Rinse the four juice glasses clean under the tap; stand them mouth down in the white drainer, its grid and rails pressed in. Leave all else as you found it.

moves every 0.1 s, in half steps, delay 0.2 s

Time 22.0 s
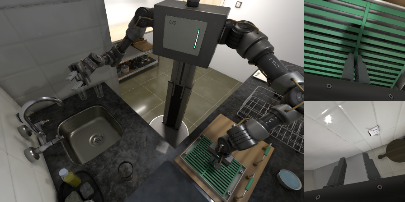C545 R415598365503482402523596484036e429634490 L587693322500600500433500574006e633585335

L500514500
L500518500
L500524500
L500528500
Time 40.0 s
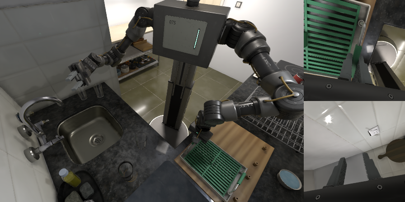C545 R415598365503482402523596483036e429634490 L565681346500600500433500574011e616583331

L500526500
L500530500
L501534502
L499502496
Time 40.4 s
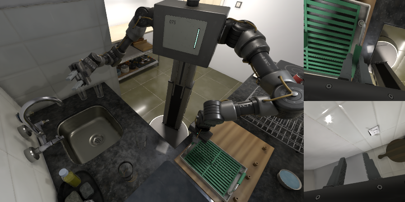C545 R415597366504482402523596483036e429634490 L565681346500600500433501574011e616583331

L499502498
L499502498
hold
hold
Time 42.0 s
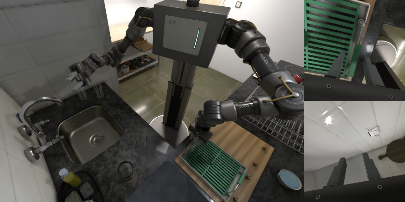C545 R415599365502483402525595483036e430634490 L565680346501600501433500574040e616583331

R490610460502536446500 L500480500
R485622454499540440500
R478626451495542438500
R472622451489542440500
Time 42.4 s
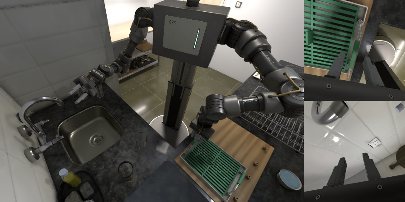C545 R413616359478487403548585477036e445645484 L565674346500600500433500574040e617579330

R467620450485542441500 L500500500
R464612452482540446500
R469586463484532459500
R478558474487524473500
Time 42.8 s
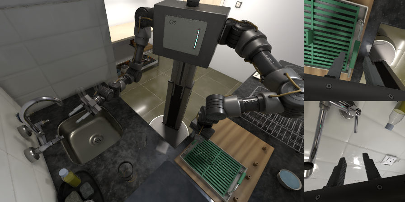C545 R408640349449494414569557456036e469653467 L565674346500600500433500574040e617578330

R485530487492514486500
hold
R498502501
hold
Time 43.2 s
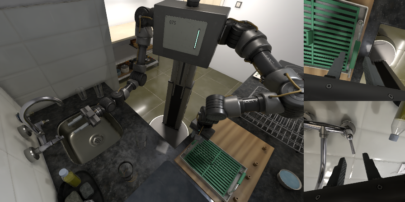C545 R403650344437497422570542442036e478651453 L565674346500600501433500574040e617578330

hold
R490500490499500498500
R479498479
R468498464
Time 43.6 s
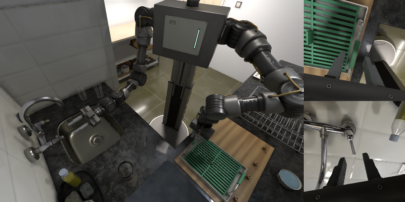C545 R403650344437497422570542442036e479651453 L565674346500600500433500574040e617578330

R462498456
R458498452
R458498452
R465500461
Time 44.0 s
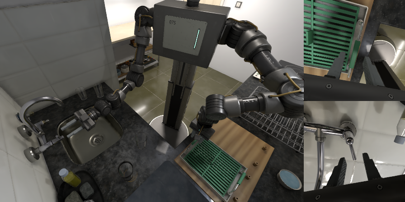C545 R396650335437496422570541441036e472646444 L565674346500600500433500574040e617578330

R473498471
R485498484
hold
hold
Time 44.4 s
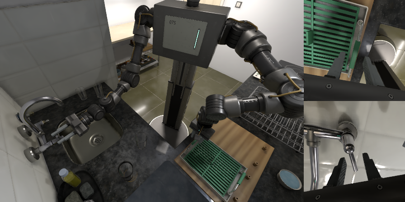C545 R390650329437497423570541441036e467642438 L565674346500600500433500574040e617578330

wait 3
R500502500503500500500
R503504498505500504500
R505506496509500508500
R508508494511500512500
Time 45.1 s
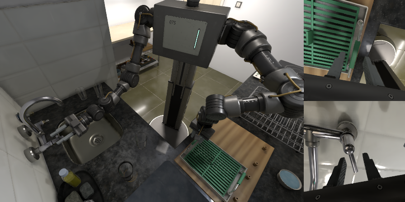C545 R390650329437498422570542442036e466641437 L565674346500600501433500574040e617578330

R508508494514500512500
R508508494514500512500
R506508495514500512500
R506508495514500512500
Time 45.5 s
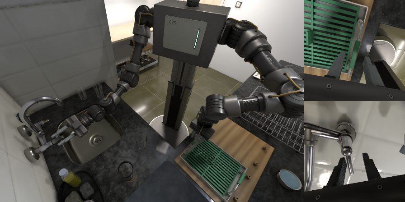C545 R392652328437499422566551446036e466640436 L565674346500600500433500574040e617578330

R510510493514500512500
R512512489514500512500
R516516485516498511500
R518520484522498516500 L503502498
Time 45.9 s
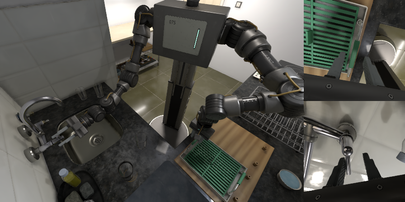C545 R391652328436501423561561450037e465640436 L565674346500600500433500574040e617578330

R515520486526498521500
R514522489528498524500
R511520492529498525500
R511522492532498526500
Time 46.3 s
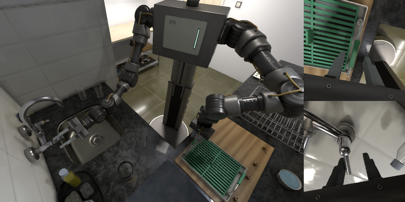C545 R393654326436503423554572457037e465639435 L565674346500600500433500574040e617578330

R510522493532498526500
R508524494532498526500
R506524495532498526500
R505524496531498527500 L499500498
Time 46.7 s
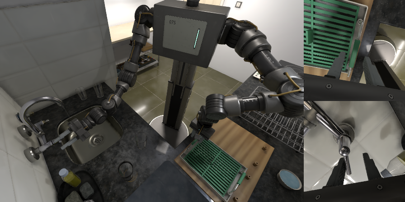C545 R394657326435507425538589475037e462638434 L566674347500600500433500574040e618578330

R506524498531498527500
R504526499531498524500
R504526499531498524500
R503526500532500526500
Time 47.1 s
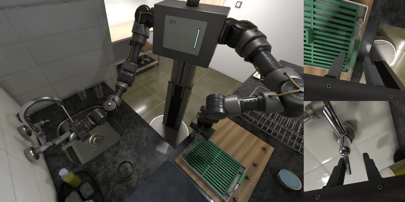C545 R394659325433509426523597491037e461637434 L566674347500600500433500574040e617578330

R501524502532500526500
R501524502531498524500
R500524503530498523500
R500524503526498521500
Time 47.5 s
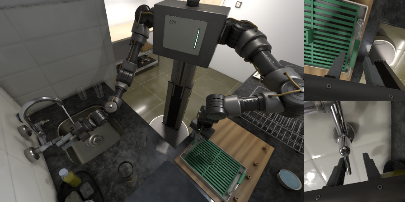C545 R393661326431512428506599510037e460636433 L566674347500600500433500574040e617578330

R503516500518500514500
R506508498
hold
hold
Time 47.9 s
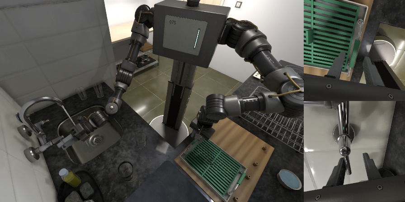C545 R393663326430513430492596526037e459635431 L566674346500600500433500574040e617578330

hold
hold
R514504512
R528500527502498499540
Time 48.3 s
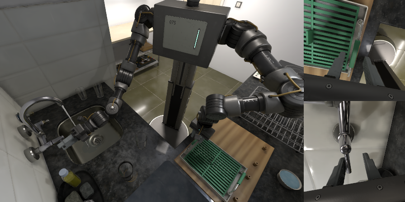C545 R393663326429513430492596527037e459635431 L566674346500600500433500574040e617578330

R548496549503496498540
R567490567506490498540e507558605
R578480579512476496540
R582472581521460494540
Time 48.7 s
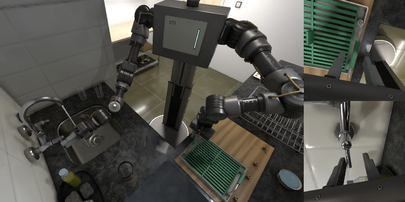C545 R398663330430515430493596528042e460640439 L565674346500600501433500574040e617578330

R592472584528444497534
R600476585530436500500
R610482585530430507500
R619490583529428515500
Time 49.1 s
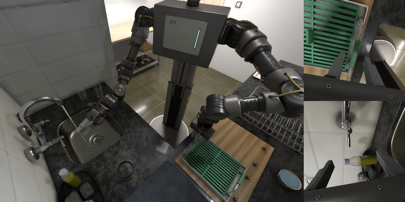C545 R417658347453529416486591539105e449646473 L566674346500600501433500574040e617578330

R629502577525426526500
R634516566519426538500
R637532551510426550500
R635542535499428561500
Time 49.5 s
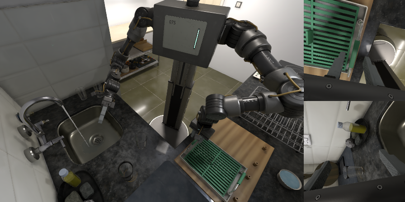C545 R437656361486541410460581543105e436639488 L565674346500600500433500574040e617578330

R632554518488432570500
R624564501479440574500
R613570487470446573500
R600570476465454570500
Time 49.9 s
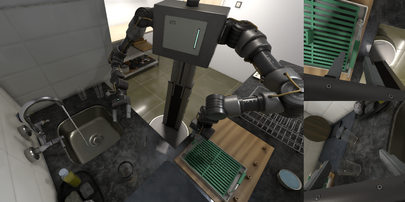C545 R463664369512543410418555514105e435638492 L565674346500600500433500574040e617578330

R576558477468466557500
R549542482476478538500
R524522489487488520500
hold
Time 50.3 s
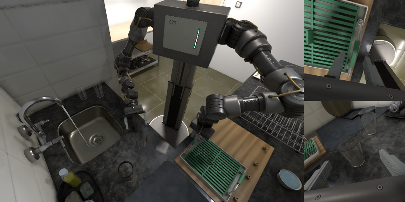C545 R483678365524532408403511478105e445645488 L565674346500600500433500574040e617578330

L500500500
hold
hold
hold
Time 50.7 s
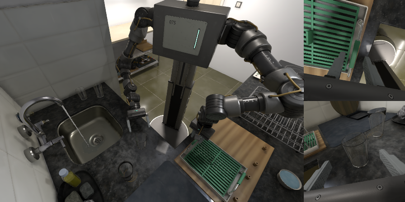C545 R486680363526529408404501473105e447646486 L565674346500600500433500574040e617578330

hold
hold
hold
hold
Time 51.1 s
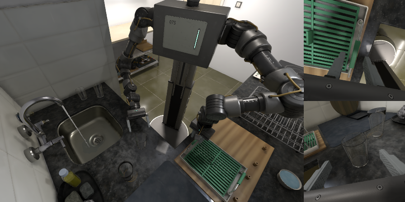C545 R486680363526529408404501473105e447646486 L565674346500600501433500574040e617578330

hold
hold
hold
hold
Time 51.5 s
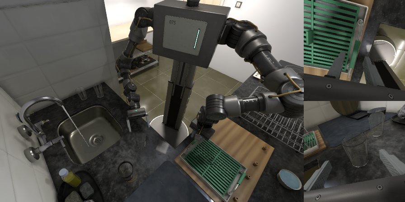C545 R486680363526529408404501473105e447646486 L565674346500600500433500574040e617578330

hold
hold
hold
hold
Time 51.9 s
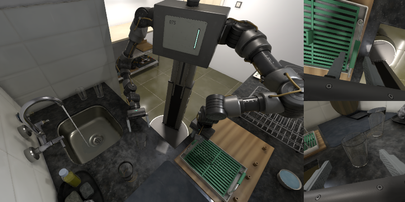C545 R486680363526529408404501473105e447646486 L565674346500600500433500574040e617578330

hold
hold
hold
hold
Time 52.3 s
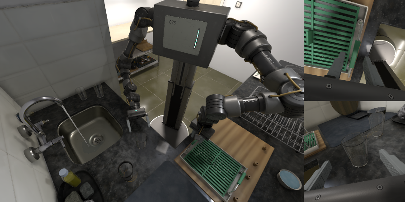C545 R486680363526529408404501473105e447646486 L565674346500600500433500574040e617578330

hold
hold
hold
hold
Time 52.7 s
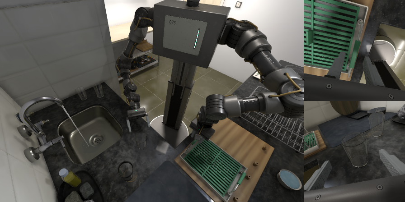C545 R486680363526529408404501473105e447646486 L565674346500600500433500574040e617578330

hold
hold
hold
hold
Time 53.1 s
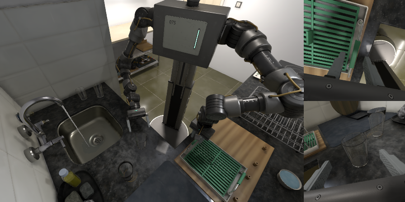C545 R486680363526529408404501473105e447646486 L565674346500600500433500574040e617578330

hold
hold
hold
hold
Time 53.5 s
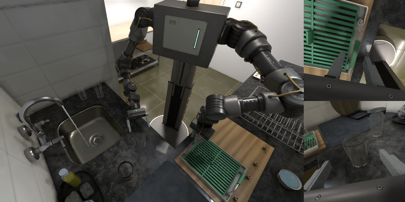C545 R486680363526529408404501473105e447646486 L565674346500600500433500574040e617578330

hold
hold
hold
hold
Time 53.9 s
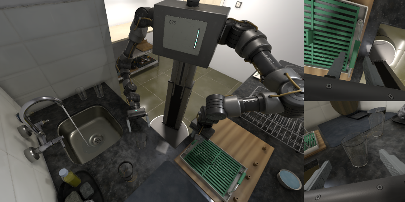C545 R486680363526529408404501473105e447646486 L565674346500600500433500574040e617578330

hold
hold
R503504488
R507510472
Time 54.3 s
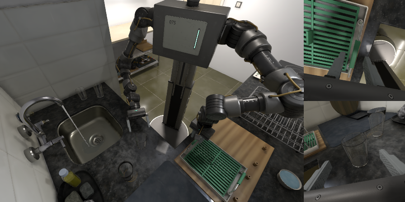C545 R486680363526529408404501473105e447646486 L565674346500600500433500574040e617578330

R512514453
R513518442
R514520436500502500500
R514520439
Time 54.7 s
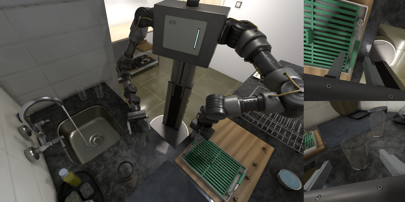C545 R487682359526529408404501473105e449647481 L565674346500600500433500574040e617578330

R514518449
R509512463500500500460
R504506479500500500460
R501504492501500502460
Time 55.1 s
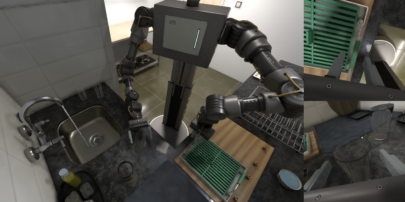C545 R490686346525529408404501474105e456649467 L565674346500600500433500574040e617578330

R502500499500500500460
R500500500500500500460
R500500500500500500460
R500500500500500500490
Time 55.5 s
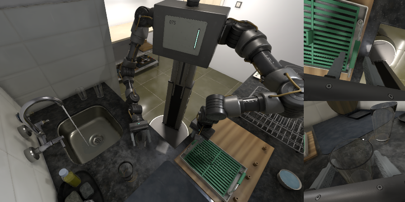C545 R491687344525529408404501474073e456648466 L565674346500600500433500574040e617578330

R500500500500500500490
R500500500500500500490
hold
hold
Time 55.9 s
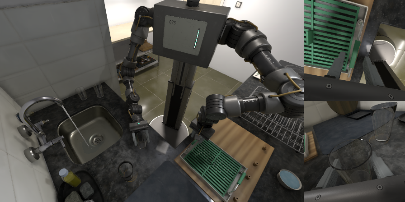C545 R491687344525529408404501474064e456648466 L565674346500600500433500574040e617578330

hold
R498484501 L481492505500504510540
R493466500500502500500 L456484508500508520540
R466444505502510499500 L418472518504514538540e518500504
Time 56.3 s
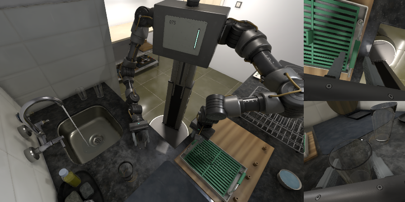C545 R491687344525529408404501474064e456648466 L565674346500600500433500574040e617578330

R434440513502520499500 L385462525506520551536e522508506
R396458519502530499500 L360458531506524561500e524526509
R371484523500538497500 L350460531505524566500e517540512
R359500527500542497500 L345466531504524568500
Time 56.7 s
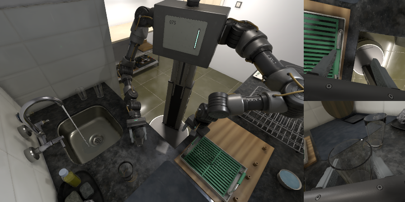C545 R482677345517530406402501482064e451647472 L548668350474596505444481581090e621580331

R358504528502544499500e499504538 L346472529503526566500
R359502530502546499500 L347482531503526563500
R358502535500548500500 L350490531503524563500
R358502541500550500500 L353498529501522560500e439586529
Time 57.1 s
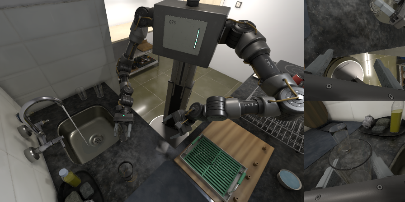C545 R455676351491531405401503511064e449647479 L518662356438577515472460587090e619592334

R358504545501550502500 L365502528501520554500e426578531
R359502550500554503500 L396504522499516541500e435558527
R362502553501558504500 L433506514499510528500
R369502542501554504500 L468504507
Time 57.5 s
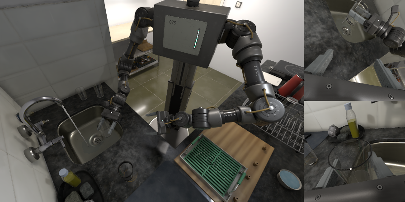C545 R427677359460531414409503542064e451648482 L490662362417549528502453588090e606607340

R376498522499546506500
R392498490501532504500
R405498467500520503500
R430500461501510502500
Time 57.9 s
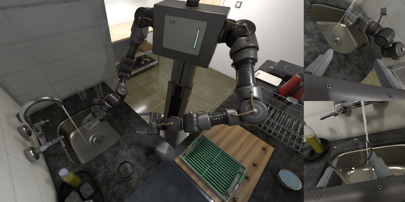C545 R404677366436530430426501568064e453649478 L484662364414541530509454588090e603610341

R457500467
R483498481500500500500
hold
R502498499
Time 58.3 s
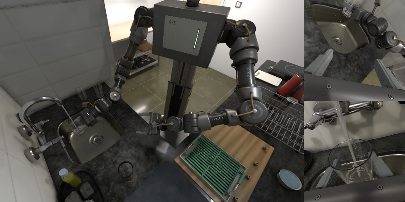C545 R388677359429529436433499574064e450645464 L484663363414541530509454588090e603610341

R500498500
hold
hold
hold
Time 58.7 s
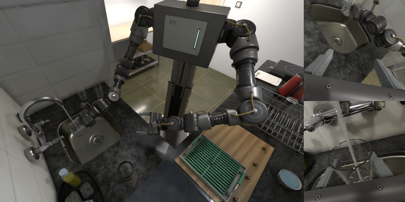C545 R388677358429529436433500574064e449645464 L484662363414541530509454588090e603610341

hold
hold
hold
hold
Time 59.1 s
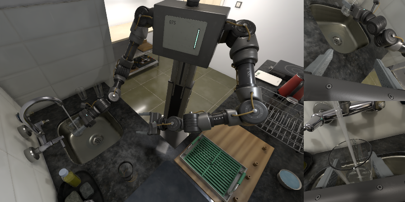C545 R388677358429529436433500574064e449645464 L484662363414541530509454588090e603610341

hold
hold
hold
hold
